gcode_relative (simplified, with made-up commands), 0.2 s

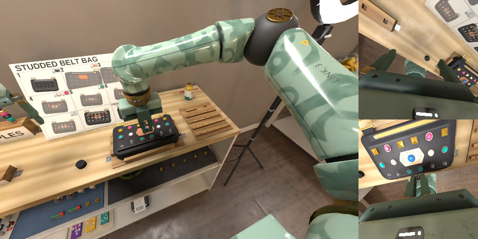R 494 -36 957, -1 0 -100, -1 -100 0, 11. L 563 309 1020, 0 0 -100, 35 -94 0, 110. Base. Camera 183 -30 1282, 67 -27 -70, -37 -93 0

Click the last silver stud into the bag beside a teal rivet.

T1 G91 G1 X3.3 Y45.2 Z-0.5 A0.0 B0.3 C0.0 S6.5
